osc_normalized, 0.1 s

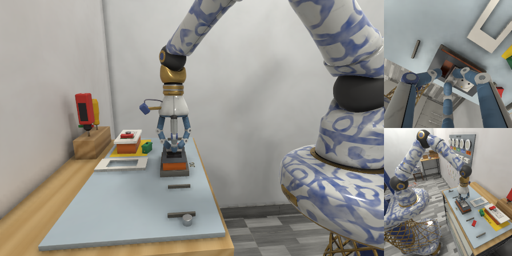R 478 -163 89, 0 8 -100, -2 -100 -8, 25, tips 0 -22 146, 17 9 145, -18 10 145. Base. Camera 495 409 302, -12 -96 -27, -99 12 1

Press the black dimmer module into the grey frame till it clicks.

[0.001, -0.001, -0.021, 0.000, 0.000, 0.000, 0.56, 0.000, -0.021, 0.008, 0.035, 0.022, 0.014, -0.031, 0.016, 0.013, 0.000, 0.000, 0.000]
